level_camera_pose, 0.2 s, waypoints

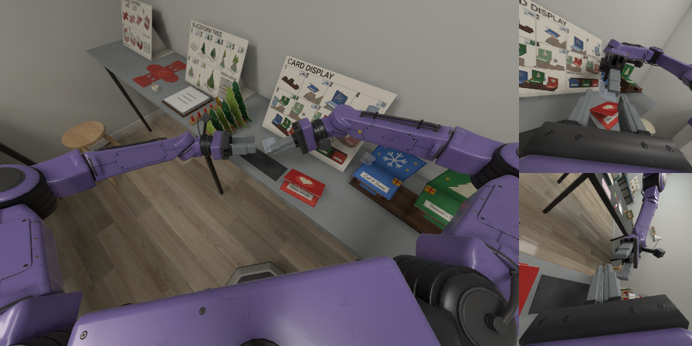R 50 415 373, -91 38 -17, -40 -90 14, 3. L -25 410 389, 100 4 8, 9 -23 -97, 46. Base. Camera 575, 0 83 56, 100 0 0
R513604343409538483460410514003 L494602347600504508509477403046 B500500500

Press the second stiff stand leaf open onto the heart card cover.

R513604343409538483460410514000 L497603348600504508509477403046
